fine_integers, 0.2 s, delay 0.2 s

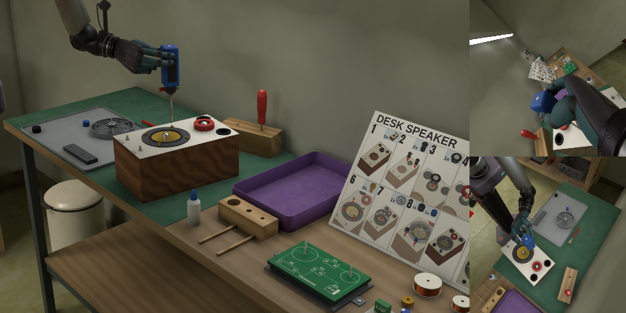R 558 -174 340, 88 -42 -22, -44 -90 -3, 36, tips 13 22 124, 24 72 126, 6 73 126, -9 41 58, -20 39 54. Base. Camera -424 -1495 821, 62 66 -43, 73 -68 1
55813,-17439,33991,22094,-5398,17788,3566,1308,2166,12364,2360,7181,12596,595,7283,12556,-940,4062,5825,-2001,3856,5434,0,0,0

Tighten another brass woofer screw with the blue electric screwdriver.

55633,-18116,33426,22099,-5386,17781,2060,1803,5584,11214,2149,5196,11942,540,5320,11805,-961,4091,5766,-1926,3852,5481,-7,-8,0
